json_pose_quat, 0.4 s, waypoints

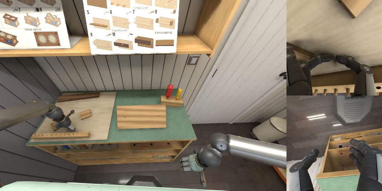R 258 -277 899, 0 1 -100, 0 100 1, 83, tips 0 -51 145, 23 49 146, 0 50 147, -23 50 147. L 480 591 876, 6 15 -99, -38 -91 -16, 13, tips 0 16 129, 23 -102 129, 0 -14 130, -23 -101 130. Base. Head 2 47. Camera 134 4 1643, 68 3 -73, 4 -100 0
{"right": {"position": [0.258, -0.277, 0.899], "rotation": [0.002, 0.002, -1.000, -0.003], "gripper": 0.083, "thumb": [0.000, -0.051, 0.145], "index": [0.023, 0.049, 0.146], "middle": [0.000, 0.050, 0.147], "ring": [-0.023, 0.050, 0.147]}, "left": {"position": [0.480, 0.591, 0.876], "rotation": [0.078, -0.978, 0.193, -0.015], "gripper": 0.013, "thumb": [0.000, 0.016, 0.129], "index": [0.023, -0.102, 0.129], "middle": [0.000, -0.014, 0.130], "ring": [-0.023, -0.101, 0.130]}, "base": [0.000, 0.000, 0.000], "head": [0.040, 0.820]}

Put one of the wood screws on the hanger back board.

{"right": {"gripper": 0.084, "thumb": [0.000, -0.052, 0.145], "middle": [0.000, 0.049, 0.147]}, "left": {"position": [0.480, 0.591, 0.874], "gripper": 0.003, "thumb": [0.000, 0.011, 0.129], "middle": [0.000, -0.009, 0.130], "ring": [-0.023, -0.103, 0.129]}, "head": [0.038, 0.820]}
